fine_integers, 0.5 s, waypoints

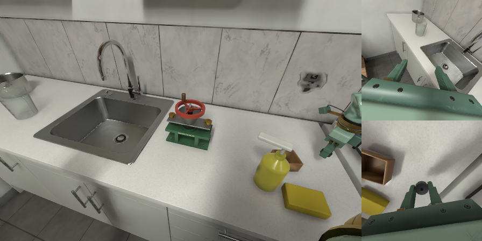R 232 -695 949, 1 0 -100, 8 -100 0, 31. L 545 286 1170, 86 7 -50, 9 -100 1, 72. Base. Head -28 38. Camera 138 -41 1400, 70 -36 -62, -46 -89 0
23207,-69528,94893,31344,1300,107,3094,54501,28612,117044,-26834,-1254,-15551,7160,0,0,0,-4821,6646

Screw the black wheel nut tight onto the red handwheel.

30666,-61312,109749,31351,585,-8,2283,54518,28656,117023,-26840,-1257,-15553,7083,-2,6,1,-4818,6646
